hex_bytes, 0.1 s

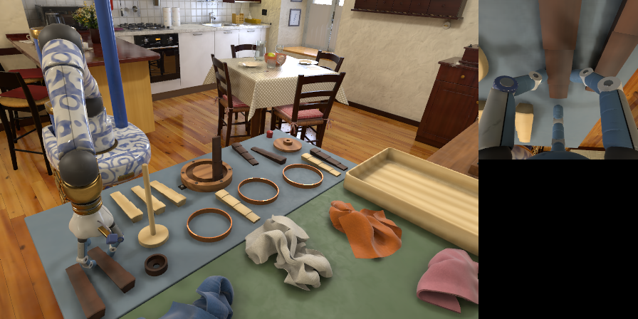R -322 581 541, -4 100 3, -94 -3 -34, 55, tips 0 -24 147, 21 14 147, -50 29 146. Base. Camera 598, 2 49 87, 100 -4 0

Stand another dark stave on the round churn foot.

8008008008008008007A88007D57F282980E7FF800800800800800800
